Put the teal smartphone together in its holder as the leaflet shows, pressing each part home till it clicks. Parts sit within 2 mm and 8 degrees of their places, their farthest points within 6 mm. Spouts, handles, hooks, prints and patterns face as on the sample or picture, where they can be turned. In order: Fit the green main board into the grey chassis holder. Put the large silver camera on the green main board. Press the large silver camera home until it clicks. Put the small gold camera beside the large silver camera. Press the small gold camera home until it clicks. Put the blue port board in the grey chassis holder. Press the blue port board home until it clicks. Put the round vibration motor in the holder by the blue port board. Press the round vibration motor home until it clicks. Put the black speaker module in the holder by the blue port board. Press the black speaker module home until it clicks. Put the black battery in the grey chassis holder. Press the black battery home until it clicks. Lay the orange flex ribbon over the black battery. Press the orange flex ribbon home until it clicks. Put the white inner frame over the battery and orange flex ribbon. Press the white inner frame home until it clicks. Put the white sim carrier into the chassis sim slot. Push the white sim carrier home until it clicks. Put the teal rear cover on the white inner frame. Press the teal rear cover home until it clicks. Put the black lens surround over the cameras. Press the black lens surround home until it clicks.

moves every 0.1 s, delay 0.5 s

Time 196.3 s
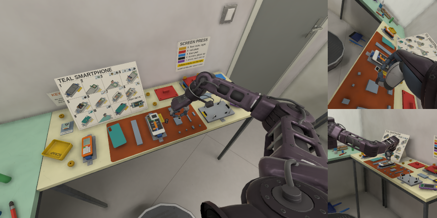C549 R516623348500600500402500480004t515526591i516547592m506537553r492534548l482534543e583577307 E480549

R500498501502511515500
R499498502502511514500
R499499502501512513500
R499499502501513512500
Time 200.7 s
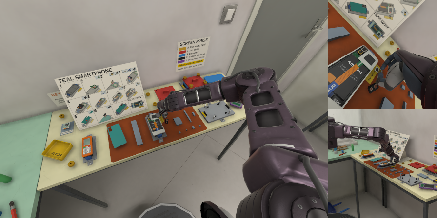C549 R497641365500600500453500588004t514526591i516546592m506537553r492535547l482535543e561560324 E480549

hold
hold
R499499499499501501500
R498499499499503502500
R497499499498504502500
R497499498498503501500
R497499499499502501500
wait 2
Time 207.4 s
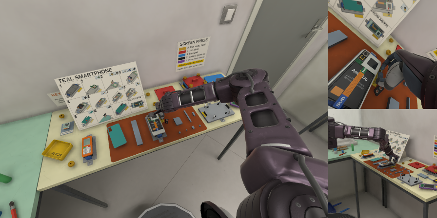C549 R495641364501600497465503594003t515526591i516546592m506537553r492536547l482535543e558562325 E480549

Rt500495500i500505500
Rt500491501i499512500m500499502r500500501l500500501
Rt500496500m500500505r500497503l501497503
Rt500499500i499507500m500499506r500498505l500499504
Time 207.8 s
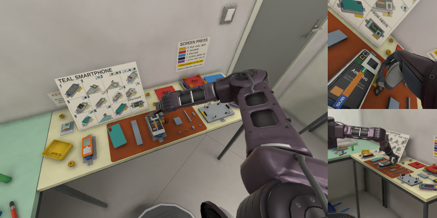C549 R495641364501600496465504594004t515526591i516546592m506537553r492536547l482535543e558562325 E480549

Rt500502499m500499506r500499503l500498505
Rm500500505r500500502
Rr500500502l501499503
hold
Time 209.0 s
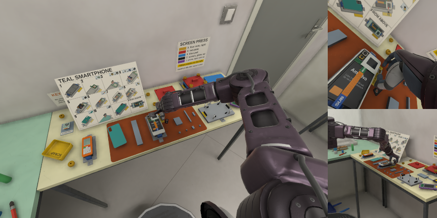C549 R496641364501600496465504594014t514520590i515558592m506537562r492534554l482532550e559561324 E480549

hold
hold
R500500498500500503500t500505500i500495500
R501501498499500507500
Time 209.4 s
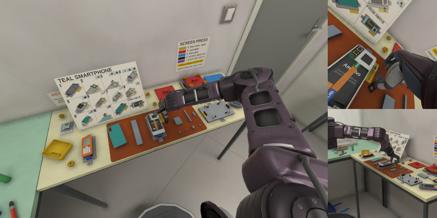C549 R499641365501600497465503594014t514520590i515558592m506537562r492534555l482533550e560560324 E480549

R502503497498500512500i500495500
R502503497497500515500i500495500
R502503497497500513500t500501500i500495500
R501501498498500509500t500497500i501495500
R500500499499499505500i501495500
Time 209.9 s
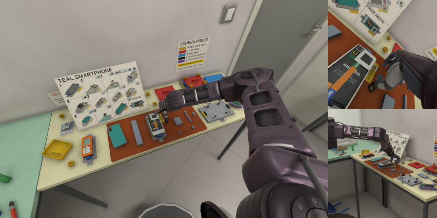C549 R499641365499600496465503594013t514521590i515557592m506537562r492534555l482533550e561560324 E480549

Ri501495500
Ri500495499
R499500498t500502500i500498499
R496500497t501506498i501497497m500500498r500500499l500501499
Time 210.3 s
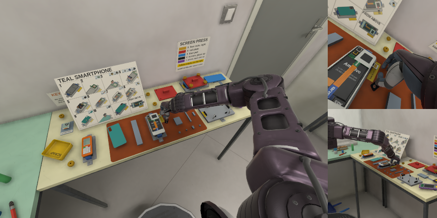C549 R499642365481598492464500593005t514526591i515551592m506537562r492534555l482533550e567564321 E480549

R493499497t500505500i500498500m499500500r500500501l500501500
R491499496t500505500
R490499496t500504501l500500501
R489499495t500505500m500500501
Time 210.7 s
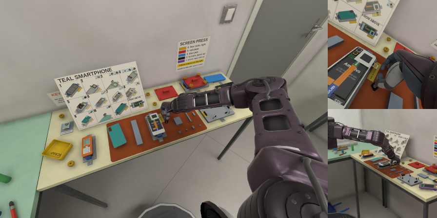C549 R499642364477597491464500593006t514523590i516545592m506537562r492534555l482533550e568564320 E480549

R488498494500500500500t500505500
R489499495t500505500
R489499495t501502499i501498499r500500499
Rt501504497i501495497m500500498r500500498l500500498
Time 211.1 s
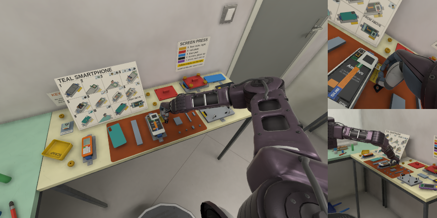C549 R497642364477597491464500593000t514528590i516542591m505537562r492534555l482533550e567565320 E480549

R494499497t502506496i502493496m500500497r500500497
Rl501500498
Rm500500497r500500498l501501498
Rt502506497m500500497r500500498
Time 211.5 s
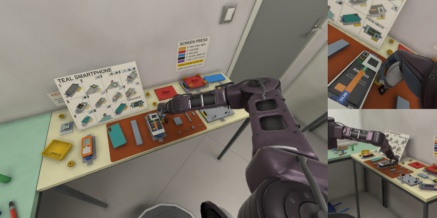C549 R493642362477597491464500593000t514532591i516543592m505537562r492534556l482533550e565566321 E480549

Rr500500498l500500498
Ri501495497m500500498l500500499
R499500498t502504498i501498498m500500501
R502501500t501500500i499504500m500500502r500500502l500500501
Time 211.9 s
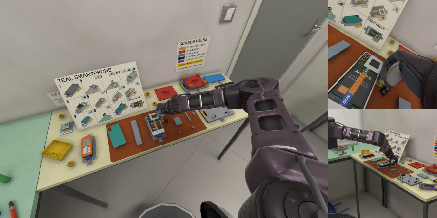C549 R493642362477597492464500593000t513532590i516541590m505537560r492534553l482533548e565566321 E480549

R505501501t501497501i499508501m500500505r500500504e502496500
R508501502t500496501i498509502m500500505
R506499502i499506501m500499503l500500501
Rt500498500m500500501l500499503
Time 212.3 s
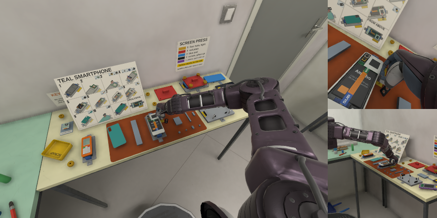C549 R493642362477597492464500593000t513533590i517541590m505537557r492534551l482534546e565566321 E480549

hold
hold
R499494499501500497500
R499487499503500493500
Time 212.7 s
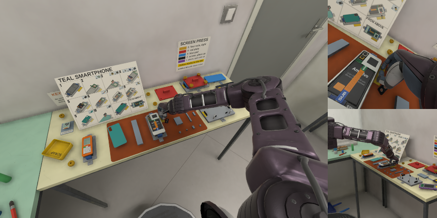C549 R496642363477597491464500593001t514530590i515550592m505536562r492534555l482534547e567564321 E480549

R497477498505499488500
R496472498506497485500
R493476496506488487500
R490484494504479491500
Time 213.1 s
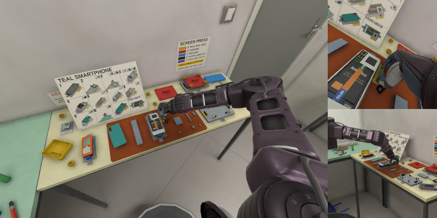C549 R496642363477597491464500593002t514529590i515550592m505536562r492534555l482533550e567564321 E480549

R488492493502472496500
R487497493500468498500
R486500492500466499500
R486500491500466500500
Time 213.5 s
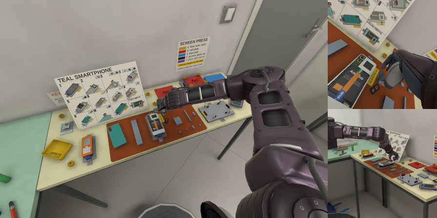C549 R495633363494600498460499592002t514529590i515550592m505536562r492534555l482533550e564558323 E480549

R488500493500470500500e491500503
R489499496501473500500e504522500
R489501493500472500500
R486500491500469501500
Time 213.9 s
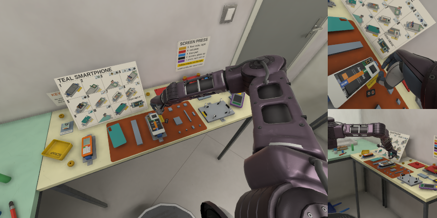C549 R491630360501600500427501568002t514529590i515550592m505536562r492534555l482533550e562552324 E480549

R480501487500467501500
R472501484500467500500
R464502480500470500500
R458502477500477500500e461509505
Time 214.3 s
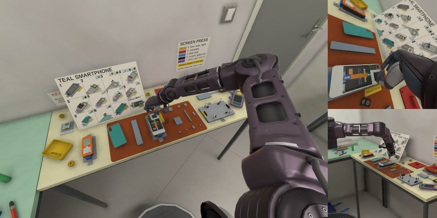C549 R485630358501600501404501526002t514529590i515550592m505536562r492534555l482533550e558554325 E480549

R454502475500484500500e459504504
R452502474501487500500e457504502
R454502475501487500500e458506499
R458502477500488500500e460506496
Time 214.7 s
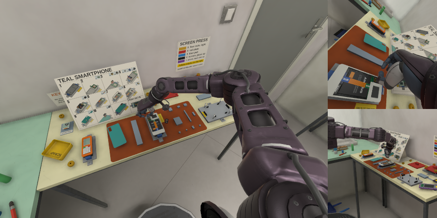C549 R476631353500600500401500485002t514529590i515550592m505536562r492534555l482533550e553563326 E480549

R465502480500491500500
R476500486500494500500
R487500492501497500500
R495500497
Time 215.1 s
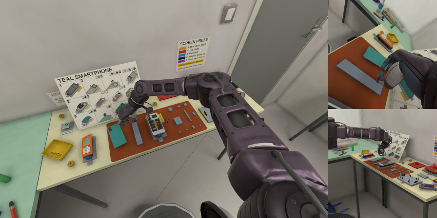C549 R455632341500600500409500460002t514529590i515550592m505536562r492534555l482533550e531566327 E480549

hold
R500499499500500500500
hold
Rt500499501i500501502m500500501
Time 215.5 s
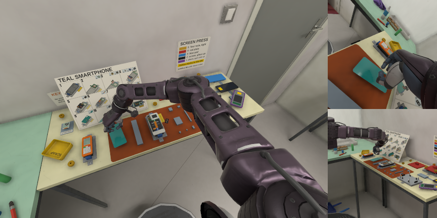C549 R444632336500600500413500451002t514529590i515550592m505536562r492534555l482533550e521568325 E480549

Rt500494507i499508508m499501508
Rt500481514i499521514m499508526
Rt501470513i501532511m498532539
Rt500468507i504530504m500545535
Rt498477500m501544519
Rt498488498i504508498m501526503
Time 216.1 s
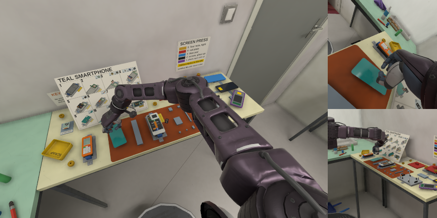C549 R444632335500600500413500450003t514529591i515551593m505536562r492534555l482533550e520568325 E480549

Rm501513499
Ri502501500
hold
hold
